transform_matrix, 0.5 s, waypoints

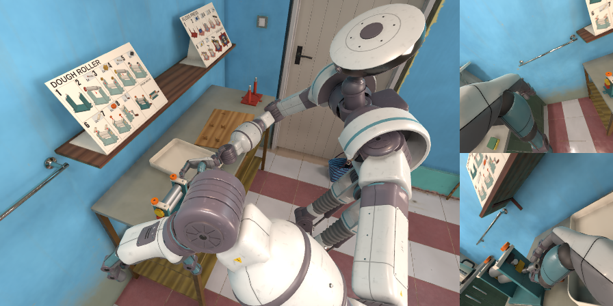R 726 -18 890, 37 89 -26, 93 -38 1, 14, tips 21 40 153, 34 75 154, 9 73 154. L 656 565 1294, 0 0 -100, -100 0 0, 119, tips 21 14 152, 30 -130 154, 6 -130 154. Base. Camera 516 785 1796, 1 -75 -67, -100 -1 0
right matrix: 0.089 0.927 0.365 0.726 0.246 -0.376 0.893 -0.018 0.965 0.010 -0.262 0.890; gripper: 0.014; thumb: 0.021 0.040 0.153; index: 0.034 0.075 0.154; middle: 0.009 0.073 0.154
left matrix: 0.001 -1.000 -0.001 0.656 -1.000 -0.001 0.000 0.565 0.000 0.001 -1.000 1.294; gripper: 0.119; thumb: 0.021 0.014 0.152; index: 0.030 -0.130 0.154; middle: 0.006 -0.130 0.154
base: 0.000 0.000 0.000

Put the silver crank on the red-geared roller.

right matrix: 0.088 0.926 0.366 0.730 0.247 -0.376 0.893 -0.007 0.965 0.011 -0.262 0.890; gripper: 0.000; thumb: 0.022 0.055 0.149; index: 0.032 0.069 0.152; middle: 0.008 0.064 0.150
left matrix: 0.001 -1.000 -0.001 0.656 -1.000 -0.001 -0.002 0.565 0.002 0.001 -1.000 1.295
